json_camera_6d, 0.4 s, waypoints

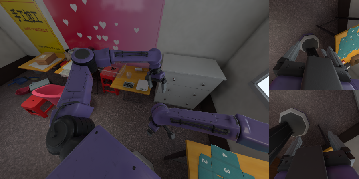R 126 237 558, 5 62 79, 71 -58 41, 94. L 149 -8 599, 21 79 58, 67 31 -67, 94. Base. Head 35 49. Camera 1457, 0 -65 -76
{"right": {"position": [0.126, 0.237, 0.558], "rotation": [-0.707, -0.535, 0.462, 0.705, -0.578, 0.411], "gripper": 0.094}, "left": {"position": [0.149, -0.008, 0.599], "rotation": [0.708, -0.532, 0.464, 0.673, 0.308, -0.673], "gripper": 0.094}, "base": [0.000, 0.000, 0.000], "head": [0.614, 0.857]}

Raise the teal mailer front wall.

{"right": {"position": [0.126, 0.237, 0.557], "rotation": [-0.701, -0.540, 0.466, 0.711, -0.575, 0.405], "gripper": 0.094}, "left": {"position": [0.150, -0.007, 0.598], "rotation": [0.708, -0.533, 0.464, 0.672, 0.309, -0.673], "gripper": 0.094}, "base": [0.000, 0.000, -0.088], "head": [0.615, 0.857]}
